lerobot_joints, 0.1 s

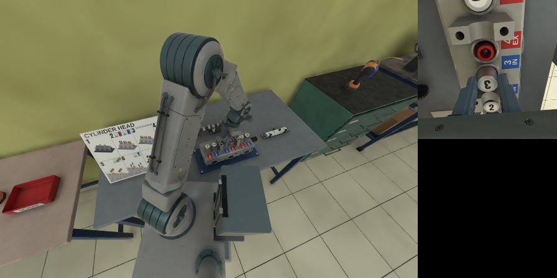R joints 116 28 -10 115 15 48 -156, -154 -361 159, 18 7 -98, -34 94 0, 27. Torso joints 605. Base. Head -89 54. Camera -75 77 766, 1 -58 -81, -100 -2 0
{"j1.pos": 116.0, "j2.pos": 28.3, "j3.pos": -10.0, "j4.pos": 114.6, "j5.pos": 15.1, "j6.pos": 47.8, "j7.pos": -156.5, "grip.pos": 24, "t1.pos": 604.6, "forward.pos": 0.0, "left.pos": 0.0, "turn_left.pos": 0.0, "pan.pos": -88.7, "tilt.pos": 54.3}

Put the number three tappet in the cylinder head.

{"j1.pos": 116.2, "j2.pos": 29.5, "j3.pos": -9.7, "j4.pos": 114.9, "j5.pos": 15.5, "j6.pos": 46.3, "j7.pos": -157.0, "grip.pos": 0, "t1.pos": 604.7, "forward.pos": 0.1, "left.pos": 0.0, "turn_left.pos": 0.0, "pan.pos": -88.6, "tilt.pos": 54.3}
